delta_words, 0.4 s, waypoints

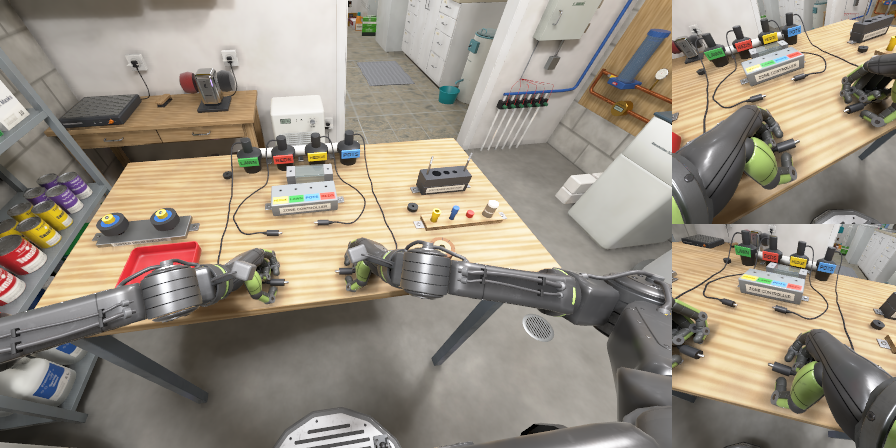R 22 507 315, -48 88 -2, -3 0 100, 15, tips 17 26 106, 17 68 108, 6 44 74, -10 40 66, -22 39 60. L -123 504 288, 47 88 1, 1 1 -100, 14, tips 17 -26 106, 17 -68 107, 6 -43 74, -10 -40 66, -21 -39 60. Base. Camera 504, 0 74 67, 100 0 0

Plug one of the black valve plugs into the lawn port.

R down 2 tipaway 0 close 1t500500500i499500500m500501500r500500500l501500499 L down 3 close 1t500500500i500500500m500500500r500500500l500500500 B500500500
